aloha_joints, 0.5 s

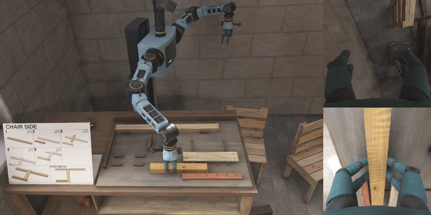R joints 84 87 -94 56 -84 81 40, 357 -688 45, 1 1 -100, -32 95 0, 33, tips 19 -24 130, 19 26 131, -19 25 131, -19 -24 130. L joints 156 86 -138 106 -81 106 -70, 389 433 215, 0 0 -100, 0 -100 0, 112, tips 19 66 131, 19 -66 131, -19 -66 131, -19 66 131. Torso joints 630. Base. Camera 688 -1493 1083, -32 72 -61, 93 36 -6
[2.722, 1.496, -2.401, 1.857, -1.409, 1.856, -1.220, 1.00, 0.019, 0.066, 0.131, 0.019, -0.066, 0.131, -0.019, -0.066, 0.131, -0.019, 0.066, 0.131, 1.461, 1.522, -1.648, 0.979, -1.457, 1.406, 0.695, 0.30, 0.019, -0.024, 0.130, 0.019, 0.026, 0.131, -0.019, 0.025, 0.131, -0.019, -0.024, 0.130, 0.630, 0.000, 0.000, 0.000]

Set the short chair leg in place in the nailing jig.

[2.722, 1.497, -2.401, 1.857, -1.410, 1.856, -1.220, 1.00, 0.019, 0.066, 0.131, 0.019, -0.066, 0.131, -0.019, -0.066, 0.131, -0.019, 0.066, 0.131, 1.547, 1.541, -1.553, 1.003, -1.556, 1.558, 0.709, 0.16, 0.019, 0.002, 0.119, 0.019, -0.014, 0.110, -0.019, -0.014, 0.110, -0.019, 0.014, 0.111, 0.630, 0.000, 0.000, 0.000]
